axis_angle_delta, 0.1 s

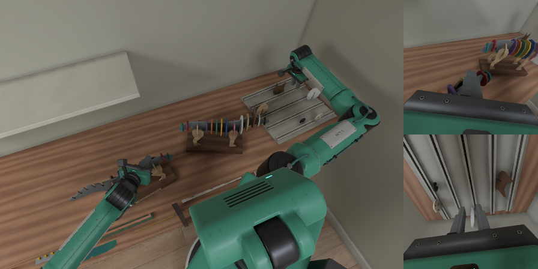R 192 -882 192, -13 -24 -96, 88 -48 0, 22. L 533 -105 227, 32 -85 -43, -93 -36 1, 0. Base. Camera 102 73 994, 34 -43 -83, -82 -57 -4

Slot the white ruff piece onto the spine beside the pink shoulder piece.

right position: -2.6 -4.6 -1.4; rotation: -0.30 0.21 -0.93 5.4
left position: 0.0 0.0 0.0; gripper: 0.0
base: 0.0 0.0 0.0
